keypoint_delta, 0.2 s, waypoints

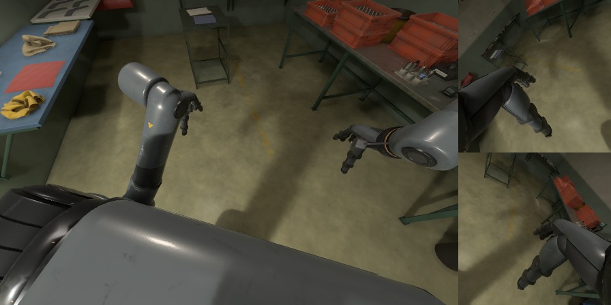R 347 393 248, 0 100 -1, 26 1 96, 96, tips 17 -13 122, 29 106 123, 6 107 125, -18 107 121. L -132 389 383, 0 100 0, -26 0 -96, 96, tips 17 13 122, 29 -106 123, 6 -107 125, -18 -107 121. Base. Head 15 58. Camera 684, 0 85 53, 100 0 0

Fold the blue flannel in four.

R502500500499501500499501500 L501500500500500500500500500 B560497438
